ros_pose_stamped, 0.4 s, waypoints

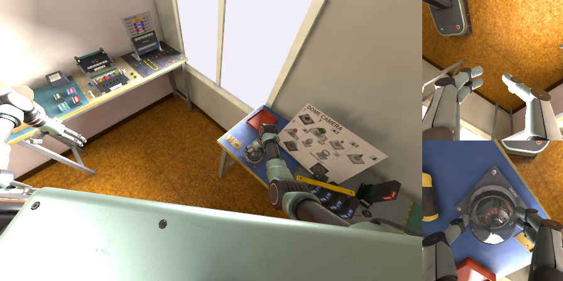R 541 -215 49, 0 0 -100, -17 99 0, 80, tips 0 -50 146, 12 46 147, -12 47 147. L 384 682 264, 0 -15 -99, 13 98 -15, 34, tips 0 26 145, 12 -25 146, -12 -25 147. Base. Camera 121 11 839, 51 6 -86, 12 -99 0
right_pose: {position: {x: 0.5405, y: -0.2155, z: 0.0494}, orientation: {x: -0.083, y: 0.997, z: -0.001, w: 0.001}}
right_gripper: {position: 0.0797}
right_thumb: {thumb_x: 0.0000, thumb_y: -0.0503, thumb_z: 0.1455}
right_index: {index_x: 0.0115, index_y: 0.0462, index_z: 0.1471}
right_middle: {middle_x: -0.0115, middle_y: 0.0468, middle_z: 0.1471}
left_pose: {position: {x: 0.3844, y: 0.6816, z: 0.2643}, orientation: {x: 0.064, y: 0.995, z: -0.077, w: 0.007}}
left_gripper: {position: 0.0336}
left_thumb: {thumb_x: 0.0000, thumb_y: 0.0257, thumb_z: 0.1453}
left_index: {index_x: 0.0115, index_y: -0.0249, index_z: 0.1464}
left_middle: {middle_x: -0.0115, middle_y: -0.0249, middle_z: 0.1465}
base: {forward: 0.0000, left: 0.0000, turn_left: 0.000}

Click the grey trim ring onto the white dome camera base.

right_pose: {position: {x: 0.5396, y: -0.2156, z: 0.0613}, orientation: {x: -0.083, y: 0.997, z: -0.001, w: 0.001}}
right_gripper: {position: 0.1171}
right_thumb: {thumb_x: 0.0000, thumb_y: -0.0677, thumb_z: 0.1457}
right_index: {index_x: 0.0115, index_y: 0.0673, index_z: 0.1462}
right_middle: {middle_x: -0.0115, middle_y: 0.0670, middle_z: 0.1463}
left_pose: {position: {x: 0.3845, y: 0.6815, z: 0.2643}, orientation: {x: 0.064, y: 0.995, z: -0.077, w: 0.007}}
left_gripper: {position: 0.0339}
left_thumb: {thumb_x: 0.0000, thumb_y: 0.0256, thumb_z: 0.1453}
left_index: {index_x: 0.0115, index_y: -0.0247, index_z: 0.1464}
left_middle: {middle_x: -0.0115, middle_y: -0.0250, middle_z: 0.1465}
base: {forward: 0.0000, left: 0.0001, turn_left: 0.000}
